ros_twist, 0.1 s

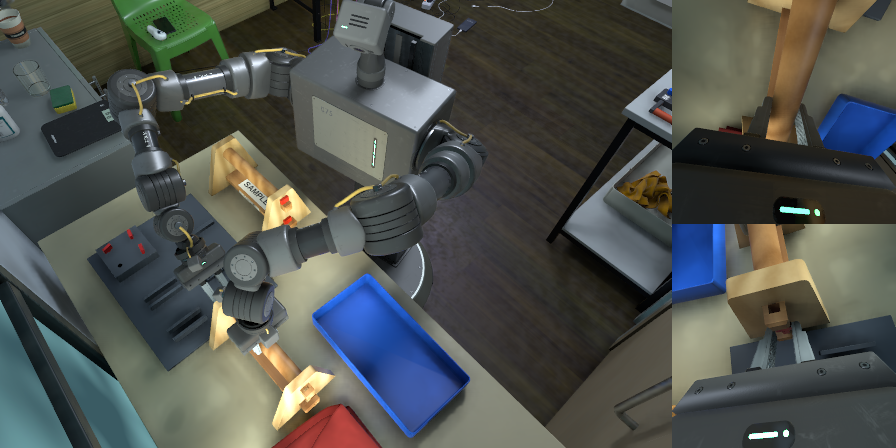R 586 -17 890, 13 66 -74, 98 -19 0, 23. L 614 132 920, -1 0 -100, -98 18 1, 32. Base. Camera 810 467 1880, -45 -34 -83, -60 80 0

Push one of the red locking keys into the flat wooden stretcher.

right_twist: {linear: {x: 0.008, y: 0.020, z: -0.011}, angular: {x: 0.00, y: 0.00, z: 0.00}}
right_gripper: {position: 0.000}
left_twist: {linear: {x: 0.000, y: 0.000, z: 0.000}, angular: {x: 0.00, y: 0.00, z: 0.00}}
left_gripper: {position: 0.023}
cmd_vel: {linear: {x: 0.000, y: 0.000}, angular: {z: 0.00}}
